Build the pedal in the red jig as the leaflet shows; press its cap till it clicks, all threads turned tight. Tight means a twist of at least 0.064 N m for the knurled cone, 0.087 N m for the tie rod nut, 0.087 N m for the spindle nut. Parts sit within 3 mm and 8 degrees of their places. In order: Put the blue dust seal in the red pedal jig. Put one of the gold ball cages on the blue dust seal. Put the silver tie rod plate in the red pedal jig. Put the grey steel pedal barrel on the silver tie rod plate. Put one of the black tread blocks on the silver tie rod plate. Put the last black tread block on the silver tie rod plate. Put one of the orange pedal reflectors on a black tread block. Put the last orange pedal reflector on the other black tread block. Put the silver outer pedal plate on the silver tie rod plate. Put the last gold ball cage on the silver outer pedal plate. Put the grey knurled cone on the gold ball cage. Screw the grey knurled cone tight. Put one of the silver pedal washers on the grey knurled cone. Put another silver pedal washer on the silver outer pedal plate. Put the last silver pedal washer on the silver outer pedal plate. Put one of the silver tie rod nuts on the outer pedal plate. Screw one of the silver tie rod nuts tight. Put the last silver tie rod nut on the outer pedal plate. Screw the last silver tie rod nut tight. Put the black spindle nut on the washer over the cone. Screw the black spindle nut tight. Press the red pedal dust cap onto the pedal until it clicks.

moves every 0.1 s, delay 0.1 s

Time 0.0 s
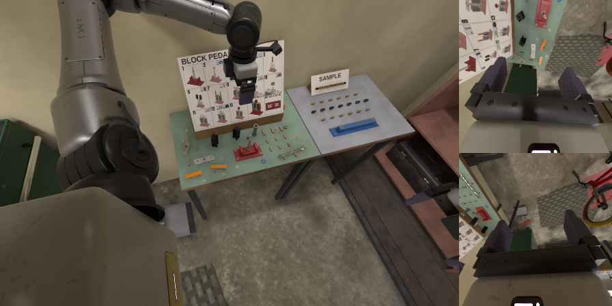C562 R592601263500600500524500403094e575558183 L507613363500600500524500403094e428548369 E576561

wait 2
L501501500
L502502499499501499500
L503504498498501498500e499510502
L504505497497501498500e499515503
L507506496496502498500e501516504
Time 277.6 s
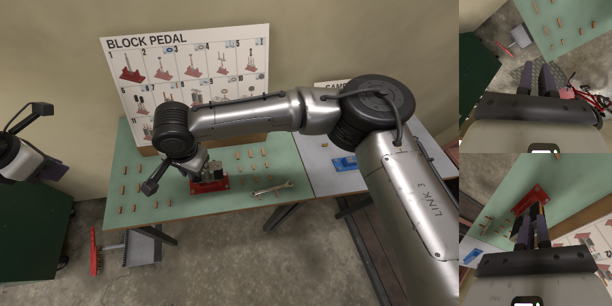C561 R474623304500600500410500543009e555569304 L402607297510599514584500446015e355561221 E492560

hold
R500501500500500500500
hold
hold
R497501502500522500495
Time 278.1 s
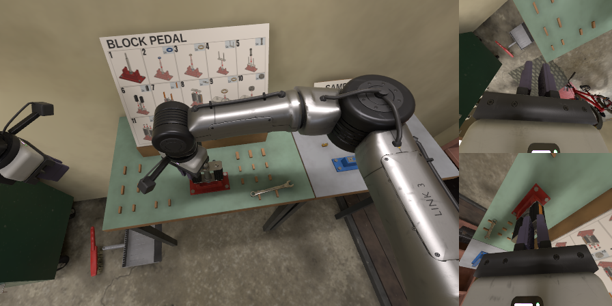C561 R474623304500600500412500547009e555569304 L402607297510598514584500446015e355561221 E492560

R494500504500546500500
R494500506500557500500e494498499
R495500507500558500500e496497500 Le500501500
R497500507500558500500e497499500
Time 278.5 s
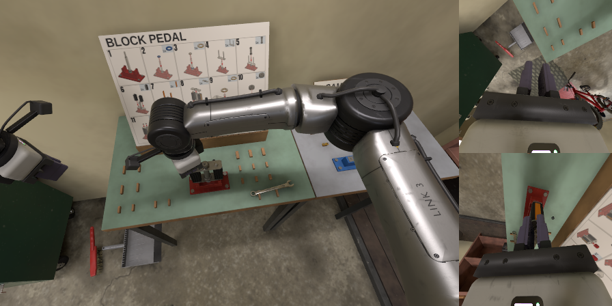C561 R472621306500600500456500590009e553567304 L402606297510598514584500447015e355560221 E492560

R498500507500558501500e500498500
R500500507500558501500e502498500
R501500507500558501500e503498500
R503500506500558500500
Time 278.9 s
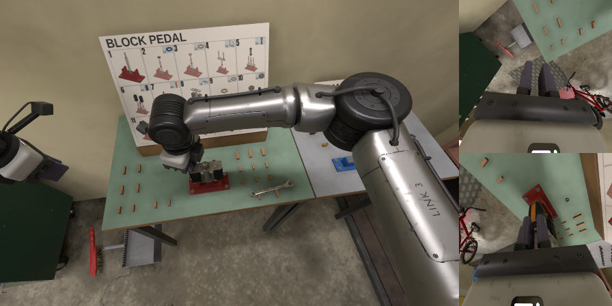C561 R472623308500600500538500593009e553568304 L403607297510598514584500446015e355561221 E492560

R504500505500558500500
R505500504500558500500
R505500503500554500510e506496500
R503500501500535500506
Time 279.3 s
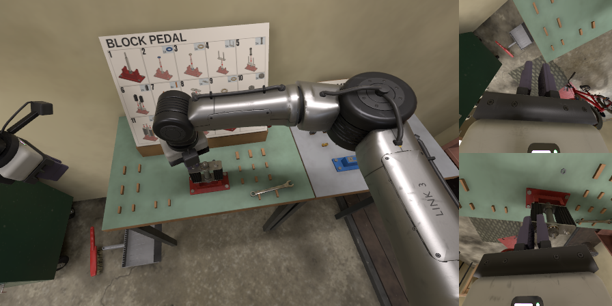C561 R474623311500600500594500534009e554567304 L402607297510598514584500446015e355561221 E492560

hold
R499500500500502500500
hold
hold
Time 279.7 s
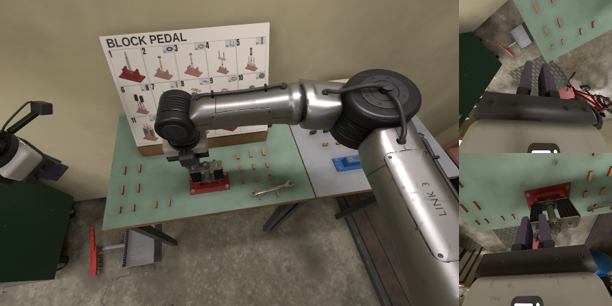C561 R474622311500600500599500514015e555566304 L402607297509598514584500447015e355561221 E492560

R500501500500496500500
R497501499500475500500
R494500497500452500500
R493500496500440500500e494502500
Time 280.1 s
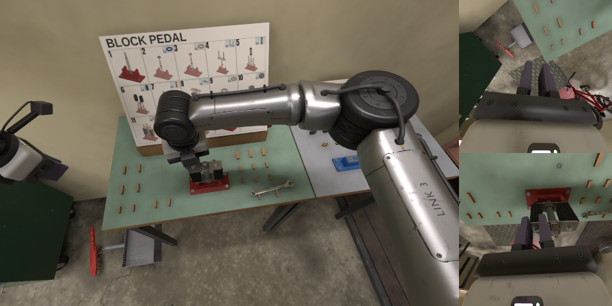C561 R474623310500600500593500537015e555567304 L402607297510598514584500446015e355561221 E492560

R494500495500438500500e495500499
R496500494500438500500e497500500 Le500499499
R498501492500438500500e497504500
R499498492500438500500e499499500
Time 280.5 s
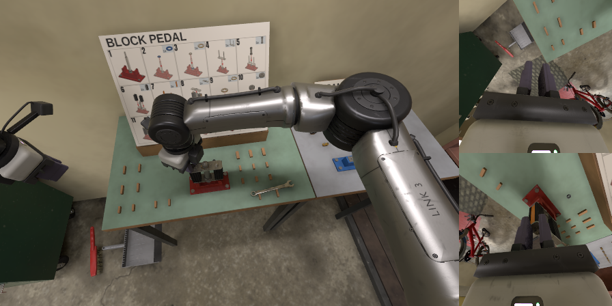C561 R472623308500600500530500595015e553568304 L402607297510598514584500447015e355561221 E492560

R500501493500438500500e500501500
R502500493500438500500e502500500
R504499493500438500500
R506500495500438500500
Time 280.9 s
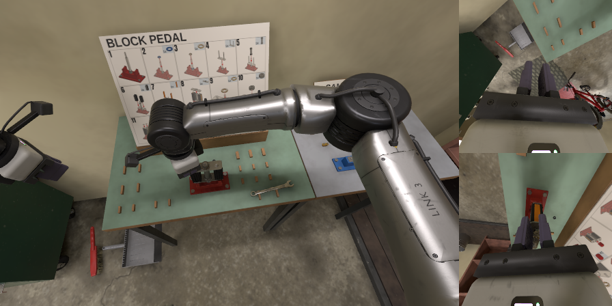C561 R472623305500600500444500583015e553568304 L402607297510599514584500446015e355560221 E492560

R507500496500437500500
R508501497500437500500e507500501
R507500498500442500493e507498500 Le500501501
R504500500501463500500
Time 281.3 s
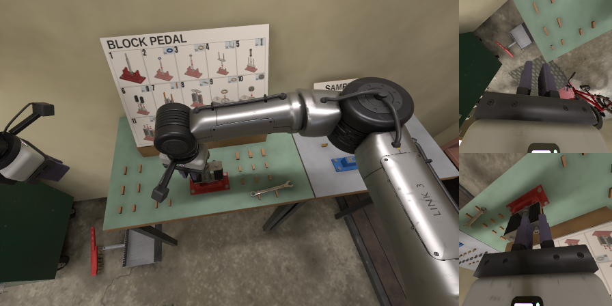C561 R475625303500600499400500508015e556571304 L402608297510598515584500446015e355562221 E492560

R502501500500486500500 L500502499500500500500
R500498500500498500500 L500498500
hold
hold
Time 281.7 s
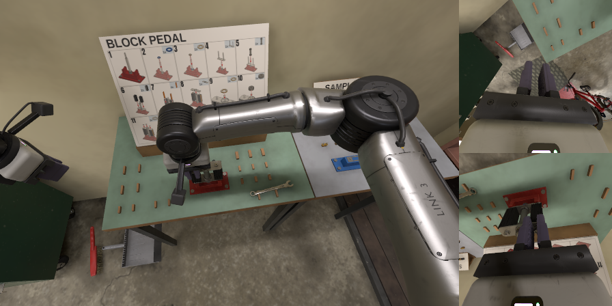C561 R476623303500600500401500486010e557569304 L402607297510598515584500446015e355561221 E492560

R498500500500504501500
R495500500500525501500
R493500501500548500500
R491500502500560500500e491496499
